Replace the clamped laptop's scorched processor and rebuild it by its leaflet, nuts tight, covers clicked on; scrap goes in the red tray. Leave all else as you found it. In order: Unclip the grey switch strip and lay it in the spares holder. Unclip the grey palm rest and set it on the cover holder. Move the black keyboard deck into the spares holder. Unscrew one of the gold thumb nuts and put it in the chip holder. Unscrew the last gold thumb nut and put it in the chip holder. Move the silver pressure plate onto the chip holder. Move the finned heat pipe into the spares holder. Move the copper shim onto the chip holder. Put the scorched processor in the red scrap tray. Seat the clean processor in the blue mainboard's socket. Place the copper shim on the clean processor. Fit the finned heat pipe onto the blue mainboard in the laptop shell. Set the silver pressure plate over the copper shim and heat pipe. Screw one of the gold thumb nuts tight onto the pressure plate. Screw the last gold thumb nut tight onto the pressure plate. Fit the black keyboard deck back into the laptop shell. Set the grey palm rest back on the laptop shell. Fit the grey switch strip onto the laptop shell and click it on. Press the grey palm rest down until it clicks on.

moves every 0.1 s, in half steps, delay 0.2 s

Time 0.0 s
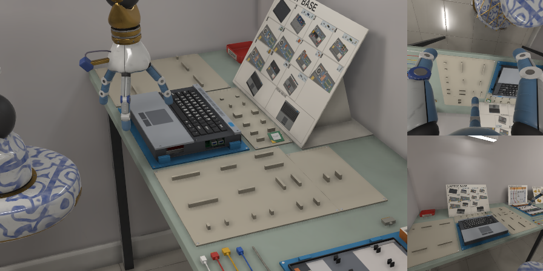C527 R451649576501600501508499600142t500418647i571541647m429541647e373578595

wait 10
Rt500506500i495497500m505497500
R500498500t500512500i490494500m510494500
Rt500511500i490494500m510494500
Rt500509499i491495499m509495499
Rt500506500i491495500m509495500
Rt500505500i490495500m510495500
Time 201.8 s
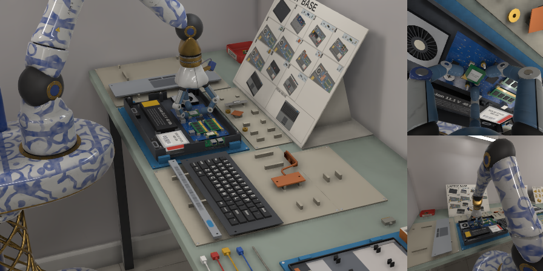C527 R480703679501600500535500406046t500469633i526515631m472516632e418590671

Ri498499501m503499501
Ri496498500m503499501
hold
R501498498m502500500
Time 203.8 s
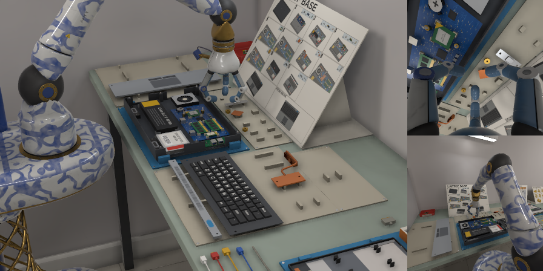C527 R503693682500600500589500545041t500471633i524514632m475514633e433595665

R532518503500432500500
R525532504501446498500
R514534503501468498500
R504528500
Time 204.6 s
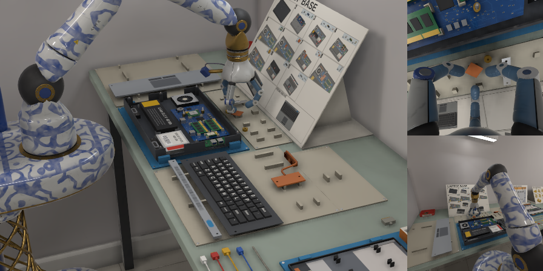C527 R512701683500600500544500590041t500471633i524514632m475514633e443603663

hold
R500508500
R499518502
R499522502
R498516499
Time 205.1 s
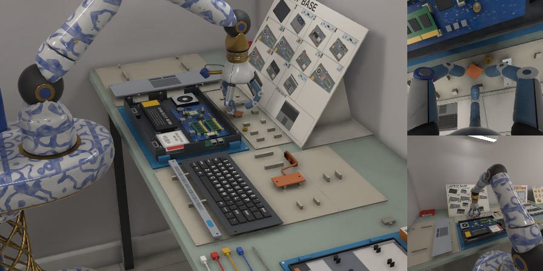C527 R512702683500600500544500590041t500471633i524514632m475514633e443603663

R498508499
hold
hold
hold
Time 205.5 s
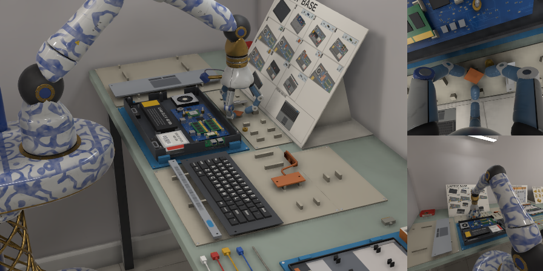C527 R512705683500600500544500590041t500471633i524514632m475514633e444604663

Rt500506500i496498500m504497500
hold
Ri496498500m504497500
Rt500503500i496498500m505498500
Rt500503500i496498500m505498500
Ri496498500m505498500
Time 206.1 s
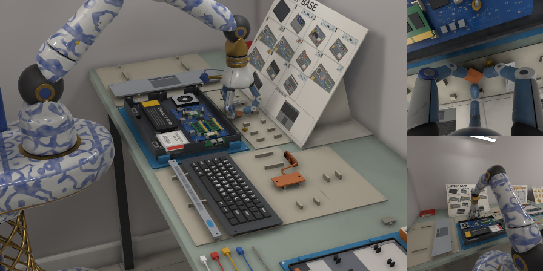C527 R512705683500600500544500590032t500477633i521512632m479512633e444604663

Rt500500499i498499499m502499499
Rt500502497i496498497m505498496
Rm504498497
hold
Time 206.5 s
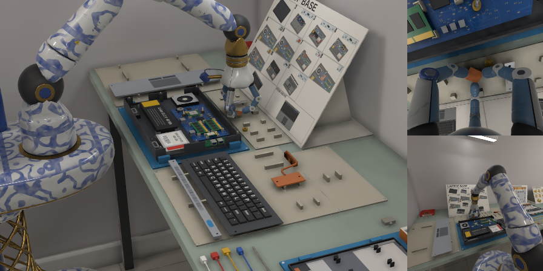C527 R512705683500600500544500590028t500478633i519511633m481510633e444604663

Rt500502499m504499498
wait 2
R500490500
R500478500
R500456500
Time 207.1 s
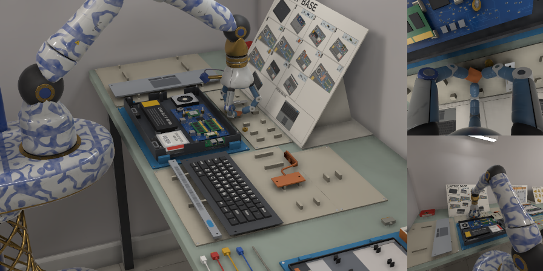C527 R512705683500600500544500590027t500478632i519510632m482510632e444604663

R496444500500496500500
R479452498500482500500i496498498
R460472495500470500500
R453488496500466500500
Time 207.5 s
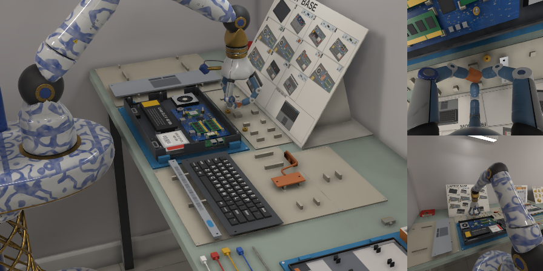C527 R511697683501600500543500590027t500478632i519511632m482510632e441601662

R451496495499466502500
R450498497501464503500
R451498495499464502500
R451498495500464500500
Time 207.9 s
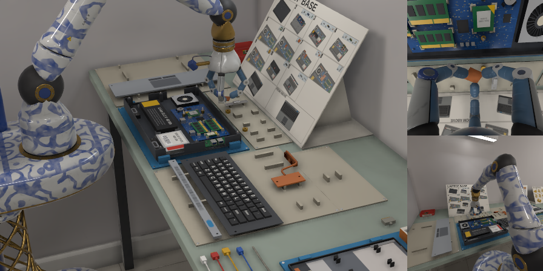C527 R502693682501600500521500598027t500478632i519510632m482510632e434594659

R451500495500464500500
R451498495499464502500
R453498496499466502500
R456502498499468502500
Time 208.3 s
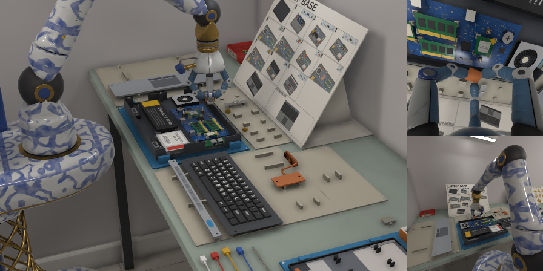C527 R491694681501600500494500600027t500478632i519510632m482510632e427589656

R462508496499474502500
R476518499502484501500
R491524500502492501500
R498516499499498502500t500501499
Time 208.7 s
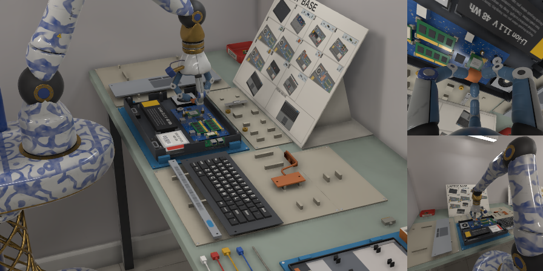C527 R482694681501600500472501596027t500478632i519510632m482510632e421586653

hold
R500500500
hold
hold
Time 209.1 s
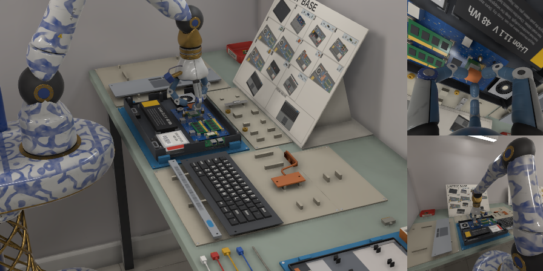C527 R480698680500600500467500595027t500478632i519510632m482510632e422587654

hold
R500508496500504500500
R501518494500508500500
R500518496
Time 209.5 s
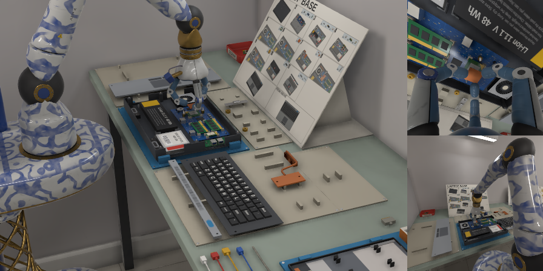C527 R480698680500600500468500595027t500478632i519510632m482510632e422587654

R500514500
R500512500
R500510500
R500506500i495498497
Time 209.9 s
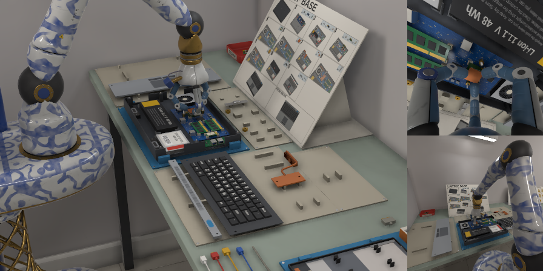C527 R480702680500600500471500596027t500478632i519510632m482510632e424588654

hold
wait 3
Rt500501500i498499499m502500499
Rt500501500i499500500m501500500
Rt500499500i501501500m499501500
